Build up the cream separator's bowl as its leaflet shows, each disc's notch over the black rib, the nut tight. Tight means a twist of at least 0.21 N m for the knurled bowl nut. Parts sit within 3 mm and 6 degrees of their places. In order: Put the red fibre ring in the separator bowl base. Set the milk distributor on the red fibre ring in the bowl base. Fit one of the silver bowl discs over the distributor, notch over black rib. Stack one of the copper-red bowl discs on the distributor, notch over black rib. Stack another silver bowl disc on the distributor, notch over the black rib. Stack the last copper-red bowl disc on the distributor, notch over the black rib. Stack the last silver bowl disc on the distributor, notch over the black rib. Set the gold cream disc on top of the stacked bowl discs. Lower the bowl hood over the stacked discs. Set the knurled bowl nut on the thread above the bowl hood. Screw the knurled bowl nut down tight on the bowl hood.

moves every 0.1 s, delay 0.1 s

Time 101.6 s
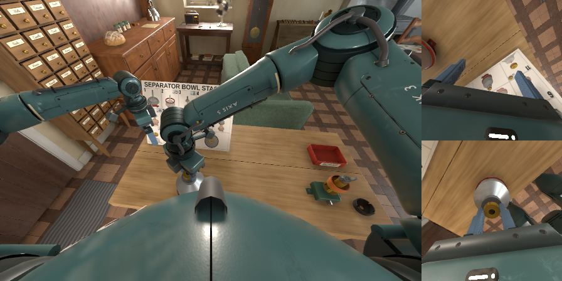C550 R479605304500600500570500429033e547518313 L436606350500600500448500585110e387543294 E500550

R500500501500518500500
R500500501500507500500
hold
hold
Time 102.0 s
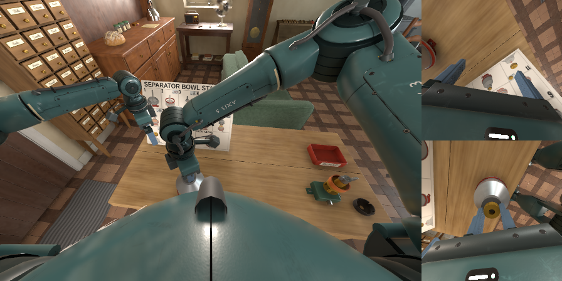C550 R479605304500600500545500411033e546516312 L436606350500600500448500585110e387543294 E500550

R500500501500488500510
R500500501500475500509
R500500500500461500500
R500500500500451500500
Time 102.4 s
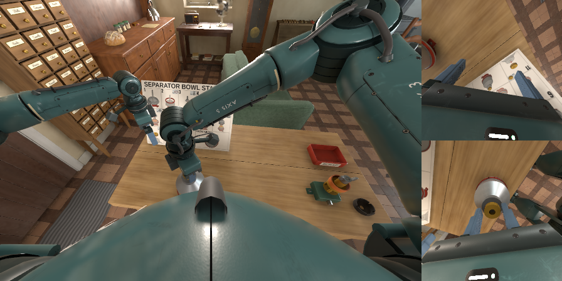C550 R479605304500600500559500419042e546516313 L436606350500600500448500585110e387543294 E500550

R500500499500446500500
R500500500500445500500
R500500500500445500500
R500500500500444500500
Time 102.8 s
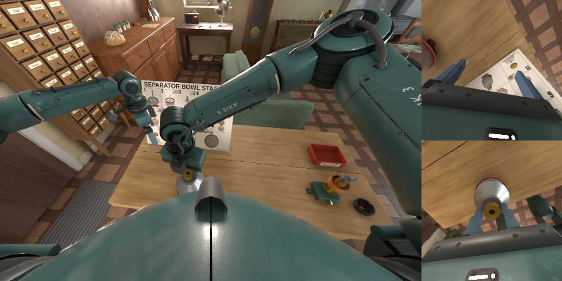C550 R479605304500600500598500480042e548520314 L436606350500600500448500585110e387543294 E500550

R500500500500444500500
R500500500500445500500
R500500500500445500500
R500500500500445500500e499501500
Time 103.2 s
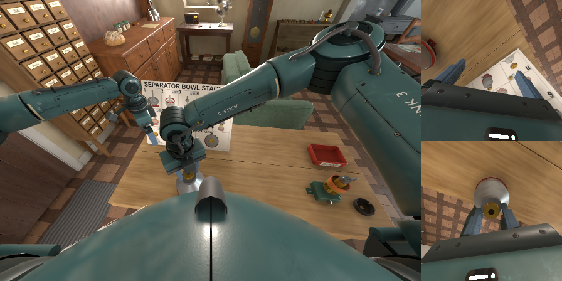C550 R479605304500600500582500557042e549523314 L436606350500600500448500585110e387543294 E500550

R500500500500445500500
R500500500500444500500
R500500500500445500500
R500500500500445500500
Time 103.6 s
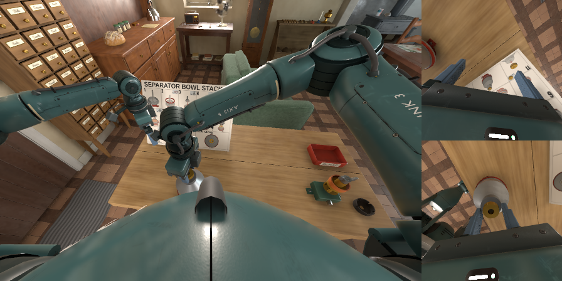C550 R479605304500600500517500599042e549524314 L436606350500600500448500585110e387543294 E500550

R500500500500444500500
R500500500500444500500
R500500500500445500500
R500500500500445499500
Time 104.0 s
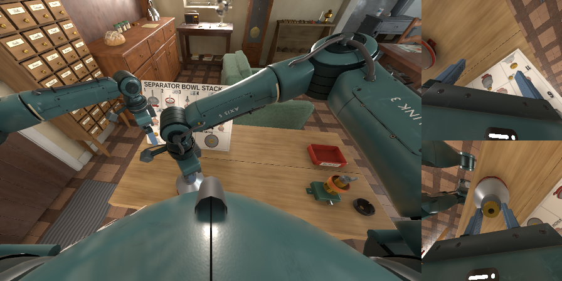C550 R479605304500600500441500581042e550526315 L436606350500600500448500585110e387543294 E500550

R500500500500444499500
R500500500500444500500
R500500500499445500500
R500500500499445500500e500500500
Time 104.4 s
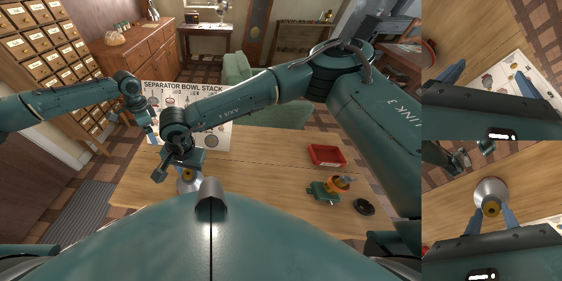C550 R479604304500600500401500514042e551528315 L436606350500600500448500585110e387543294 E500550

R500500500500444500500
R500500500500444500500
R500501499500445499500
R500500500500446499500
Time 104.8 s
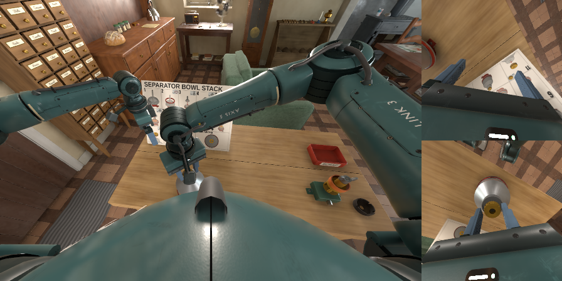C550 R479605304500600500421500439042e551528315 L436606350500600500448500585110e387543294 E500550

R500500500500456500500
R500500501500469500481
R500500500500493500500
R500500500500517500500
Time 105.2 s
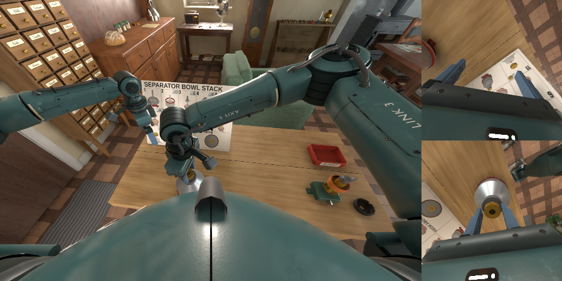C550 R479605304501600500472500404042e551529315 L436606350500600500448500585110e387543294 E500550

R500500501501537500500
R500500501500549500500e501496500
R500500501501556500500
R500500502501557500500
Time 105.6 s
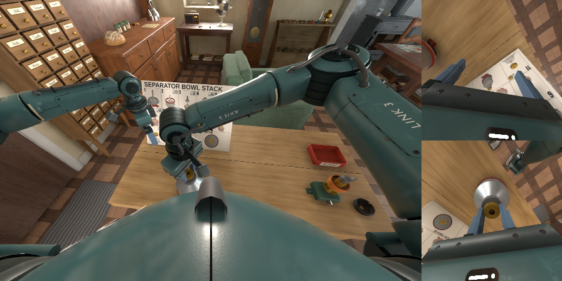C550 R479605304501600500435500424033e551529315 L436606350500600500448500585110e387543294 E500550

R501500502501556500500
R501500502501556500500
R501500502501556500500e498494499
R501500502501556500500
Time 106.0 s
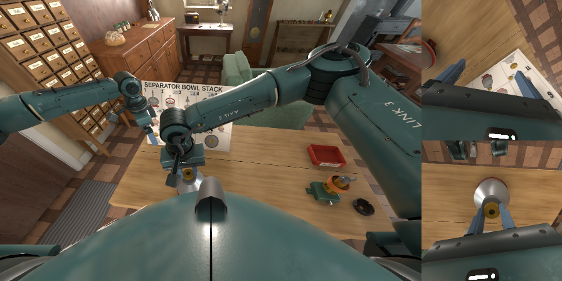C550 R479605304500600500400500494033e551529315 L436606350500600500448500585110e387543294 E500550

R501500502501556500500
R501500502501556500500
R501500502501555500500
R502500502501556500500
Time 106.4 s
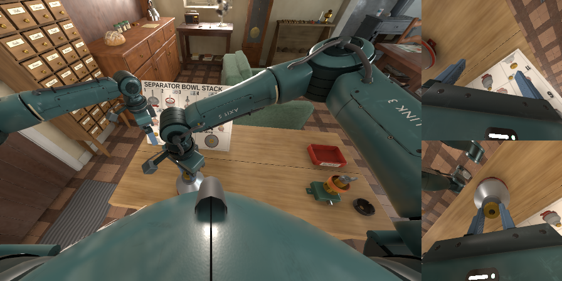C550 R479605304500600499426500568033e550527315 L436606350500600500448500585110e387543294 E500550

R502500502501556499500e498493499
R502500501501556499500
R502500501501556499500
R502500501501556500500
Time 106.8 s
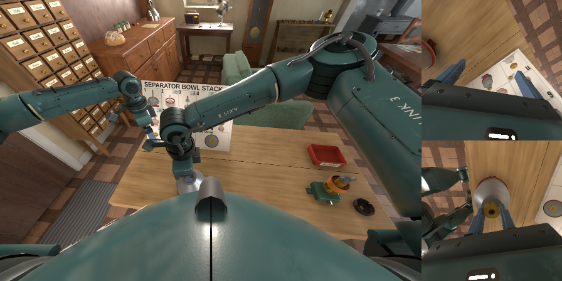C550 R479605304500600500497500600033e550525315 L436606350500600500448500585110e387543294 E500550

R502500501501556500500e499494499
R502500501500555499500
R502500501500555499500
R502500501500556499500e497491498
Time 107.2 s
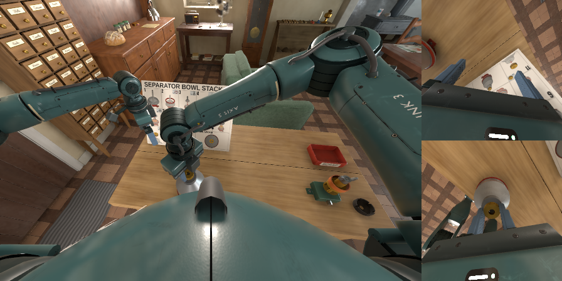C550 R479605304500600500569500572033e549524314 L436606350500600500448500585110e387543294 E500550

R501500500500556499500
R501500500501556499500
R501500500500556500500
R501500500500556500500
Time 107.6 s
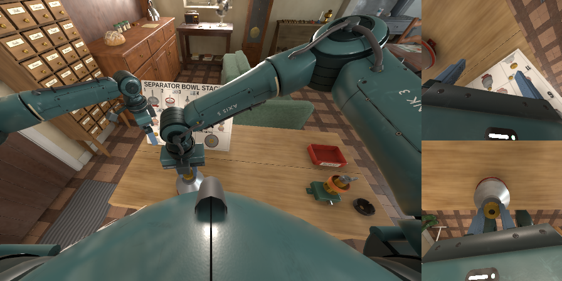C550 R479605304500600500600500500033e548520314 L436606350500600500448500585110e387543294 E500550

R501500500500556499500
R501500500500554500500
R500500500500544500500
R500500501500532499500
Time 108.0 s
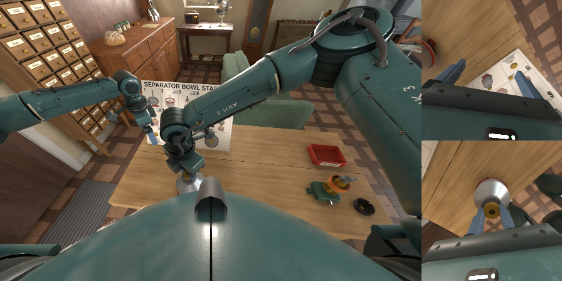C550 R479605304500600500570500429033e547518313 L436606350500600500448500585110e387543294 E500550

R500499501500518500500
hold
hold
hold
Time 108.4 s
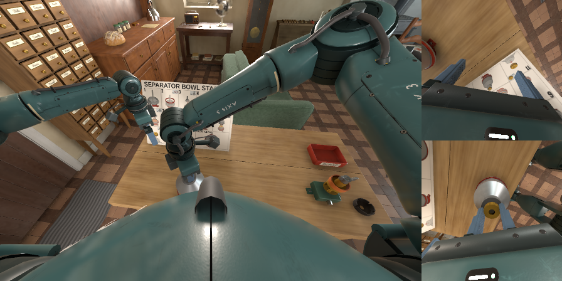C550 R479605304500600500545500411033e547517313 L436606350500600500448500585110e387543294 E500550

R500499501500489500510
R500499501500476500500
R500500500500461500500
R500501499500451500500
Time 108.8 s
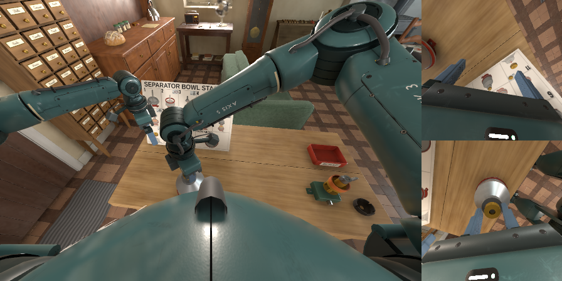C550 R479605304500600500559500419043e547518313 L436606350500600500448500585110e387543294 E500550

R500501499500446499500
R500500500500445499500
R500500500500444500500e501503501
R500500500500445500500
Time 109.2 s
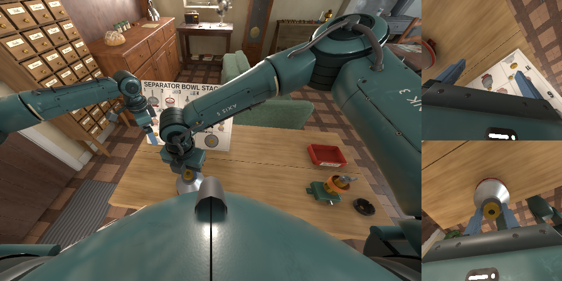C550 R479605304501600500598499481043e548521314 L436606350500600500448500585110e387543294 E500550

R500500500500444500500
R500500500499445500500
R500500500499444500500
R500500500500445500500
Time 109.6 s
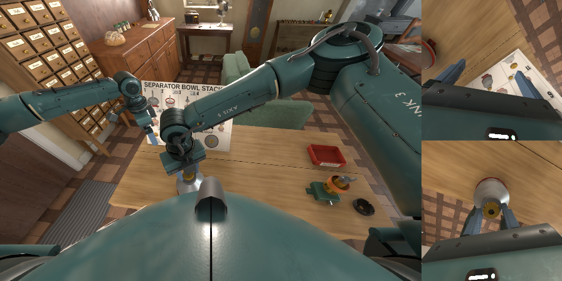C550 R479605304500600500582500557043e549523314 L436606350500600500448500585110e387543294 E500550

R500500500500444500500
R500500500500444500500
R500500500500445500500
R500500500500445500500
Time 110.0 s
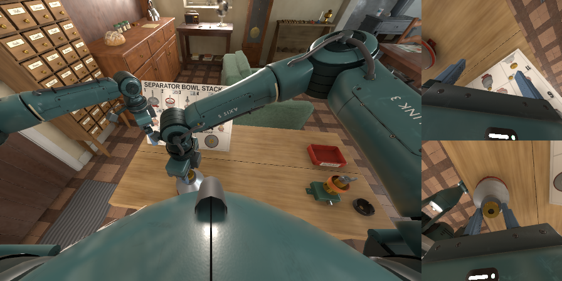C550 R479605304500600500517500599043e550525315 L436606350500600500448500585110e387543294 E500550

R500500500500444500500
R500500500500444500500
R500500500500444499500
R500500500500444499500
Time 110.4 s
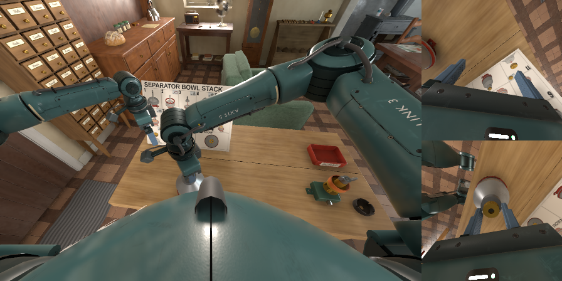C550 R479605304500600500441500581043e550527315 L436606350500600500448500585110e387543294 E500550

R500500500499445500500e501500500
R500500500499445500500
R500500500500445500500
R500500500500445500500
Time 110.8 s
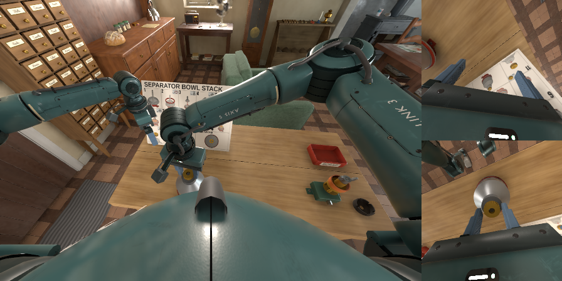C550 R479605304500600500401500514043e550527315 L436606350500600500448500585110e387543294 E500550

R500501500500445500500
R500500500500444500500
R500500500500444499500
R500500500500446499500
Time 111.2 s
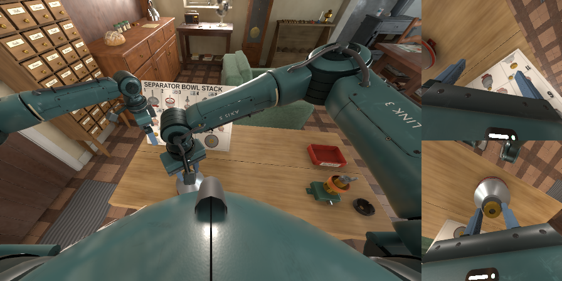C550 R479605304500600500421500439043e551529315 L436606350500600500448500585110e387543294 E500550

R500500500500456500500
R500500500500470500481
R500500500500493500500
R500500500500517500500
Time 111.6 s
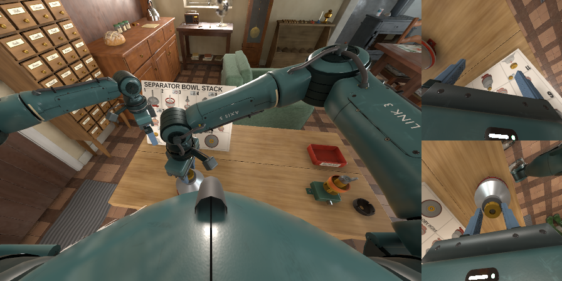C550 R479605304500600500472500404039e551530315 L436606350500600500448500585110e387543294 E500550

R500500501500537500500e500497500
R500500501500550500500
R500500501501555500500
R501500502501557500500e498495499
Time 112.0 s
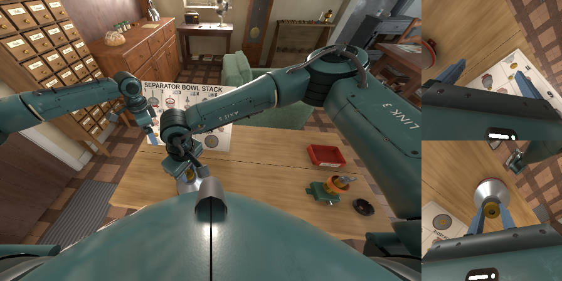C550 R479606304501600500435500424033e551530315 L436607350500600500448500585110e387543294 E500550

R501500502501556500500
R501500502501556500500
R501500502501556500500
R501500502501557500500
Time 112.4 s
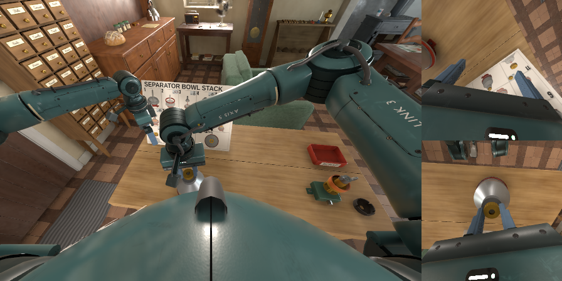C550 R479605304500600500400500494033e550528315 L436606350500600500448500585110e387543294 E500550

R501500502501556500500
R501500502501556500500e498493499
R501500502501556500500
R502500502501557500500
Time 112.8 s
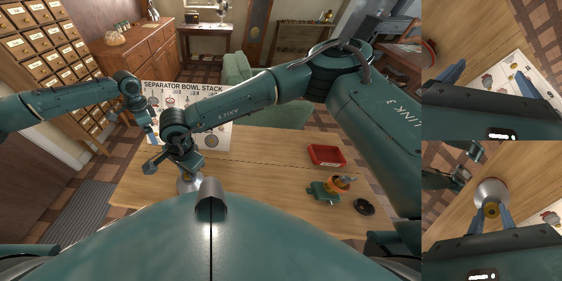C550 R479605304500600500426501567033e550527315 L436606350500600500448500585110e387543294 E500550

R502500502501556500500
R502500501501557500500
R502500501501557500500
R502500501501556499500
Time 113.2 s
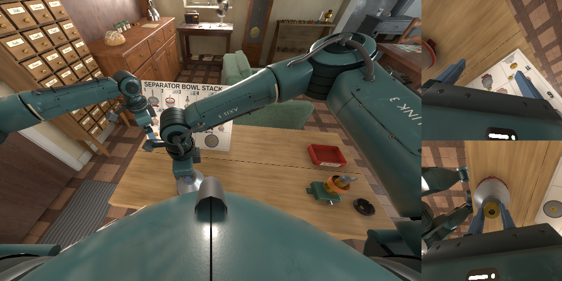C550 R479605304500600500497500600033e550526315 L436606350500600500448500585110e387543294 E500550

R502500501501556499500e497493499
R502500501500556499500
R502500501500557500500
R502500501501557500500
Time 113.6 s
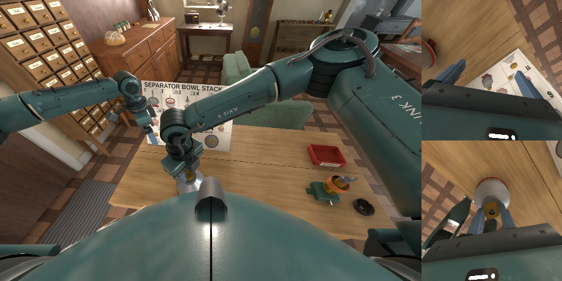C550 R479606304500600500569500572033e549524315 L436606350500600500448500585110e387543294 E500550

R501500501501556500500e497492498
R501500500500556499500
R501500500500556500500
R501500500500555500500
